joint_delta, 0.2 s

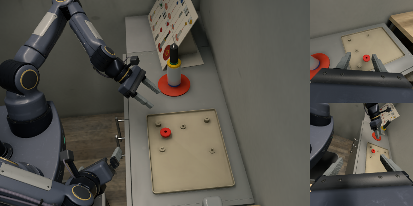R joints 28 -1 4 118 38 73 28, 347 -192 272, 16 81 -57, 89 13 43, 110. L joints 52 58 78 124 61 -46 59, 520 115 164, 70 -35 -62, -45 -89 -1, 62. Torso joints 504. Base. Camera 478 -696 1074, 4 65 -76, 99 -11 -4

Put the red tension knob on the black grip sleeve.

R500500500500500501500500 L467578433485409506510500 B500500500
